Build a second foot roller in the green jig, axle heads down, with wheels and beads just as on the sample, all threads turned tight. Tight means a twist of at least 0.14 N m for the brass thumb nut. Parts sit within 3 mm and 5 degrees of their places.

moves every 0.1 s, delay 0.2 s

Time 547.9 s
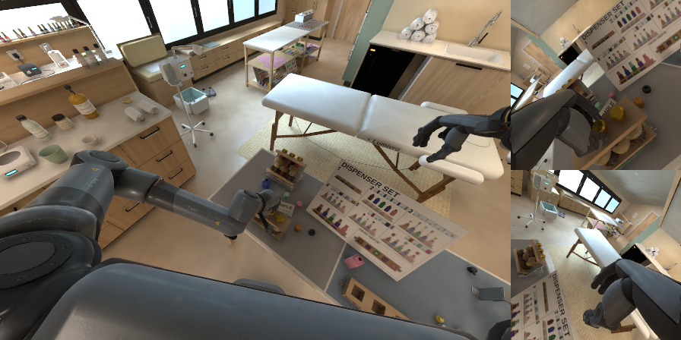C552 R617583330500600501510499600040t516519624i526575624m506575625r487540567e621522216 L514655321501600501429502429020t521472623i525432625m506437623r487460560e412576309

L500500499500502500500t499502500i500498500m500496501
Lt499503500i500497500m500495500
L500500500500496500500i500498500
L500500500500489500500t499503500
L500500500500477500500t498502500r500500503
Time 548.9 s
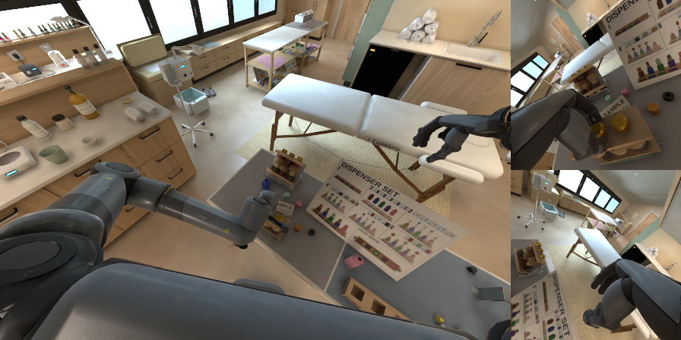C552 R617583330500600501510499600040t516519624i526575624m506575625r487540567e621522217 L514655321502600501475501403032t518478623i526429625m506429624r487460565e420590305

hold
hold
hold
hold
hold
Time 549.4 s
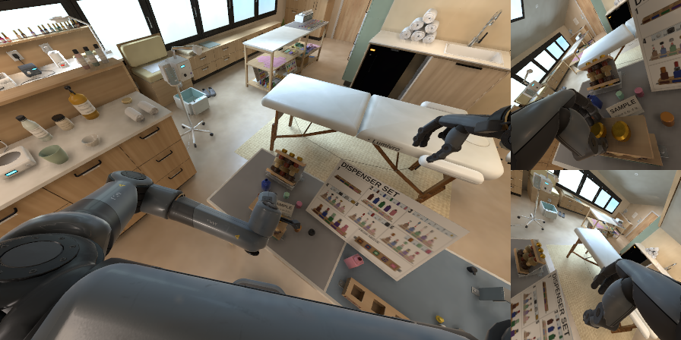C552 R617583330500600501510499600040t516519624i526575624m506575625r487540567e621522216 L514655321502600501488502401032t517478623i526429625m506429624r487460566e422592305

L500491500
L500480500t499503500i500496500m500496500
L500468500t500509500i501491500m500491500
L499459500t500514500i501486500m500486500e498487508
L499457500t500516500i501485500m500485500e499485509
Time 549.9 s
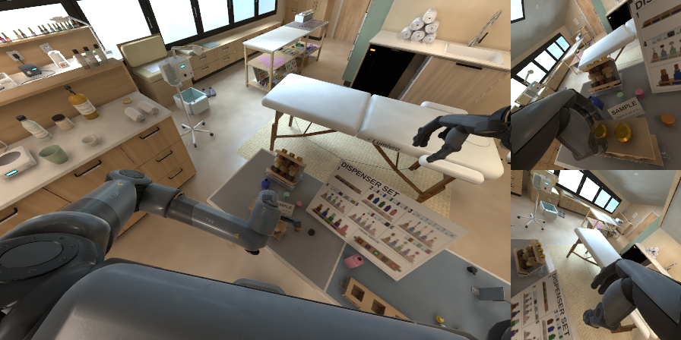C552 R617583330500600501510499600040t516519624i526575624m506575625r487540567e620522216 L514649321501600502488502401036t517479623i526427625m506427624r487460566e420590306

L500460500e501488508
L500471499e502491506
L500482500
L500491500
L500497500
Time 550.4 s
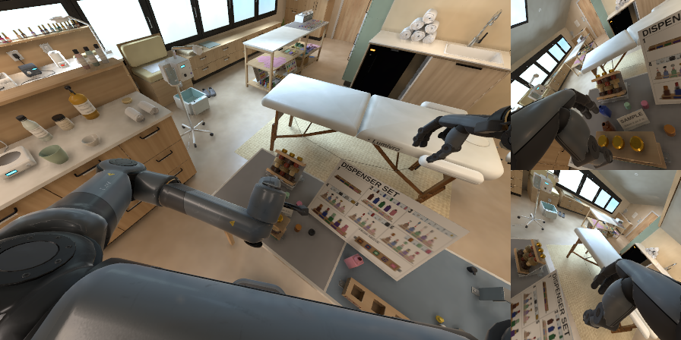C552 R617583330500600501510499600040t516519624i526575624m506575625r487540567e620522217 L514630321502600502488502401069t517496623i527411625m506411624r487460566e420584309

hold
hold
hold
hold
hold
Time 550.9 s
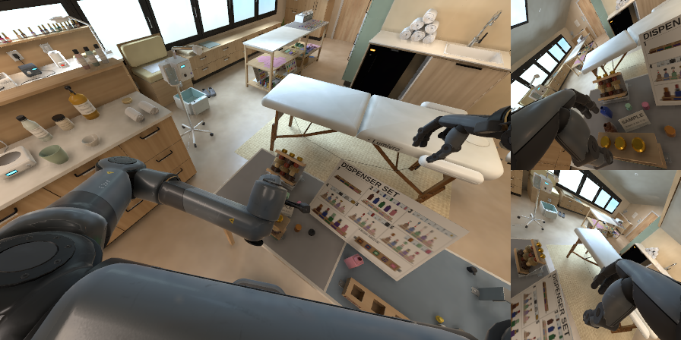C552 R617583330500600501510499600040t516519624i526575624m506575625r487540567e621522216 L514628321501600501488502401070t517497623i527411625m506410624r487460566e420584310

hold
hold
hold
hold
hold
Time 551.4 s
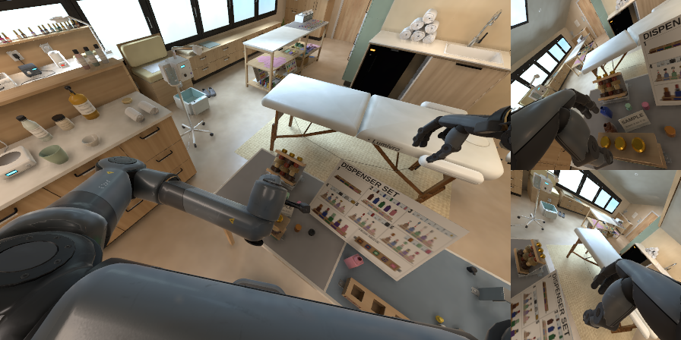C552 R617583330500600501510499600040t516519624i526575624m506575625r487540567e621522216 L514628321501600501488502401070t517497623i527411625m506410624r487460566e420584310

done
